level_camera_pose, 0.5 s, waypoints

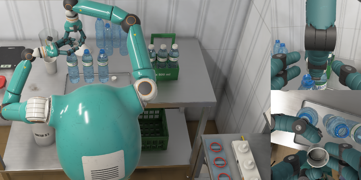R -284 1081 1404, -1 100 -1, 92 1 38, 23, tips 0 -19 145, 12 20 146, -12 21 146. L -290 1090 1402, 92 -1 39, 39 -1 -92, 44, tips 0 31 146, 12 -30 147, -12 -30 147. Base. Camera 1384, 2 71 70, 100 -3 0
R429770601499600499592501538023t500500500i500500500m500500500 L427772601592499539539499408044t500500500i500500500m500500500 B500500500

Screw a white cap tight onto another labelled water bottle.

R429770601499600499592501538009t500512496i500490497m500489497 L427772600592499538538500408034t500493499i500506499m500506499 B499500500
